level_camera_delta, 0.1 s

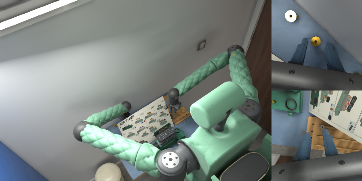R 143 1450 984, 0 100 0, -82 0 57, 25. L -269 1573 1023, -24 96 13, 47 0 88, 37. Base. Camera 1636, -8 76 64, 99 10 0

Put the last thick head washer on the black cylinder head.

R516519541500489500500 L500500500 B500500500
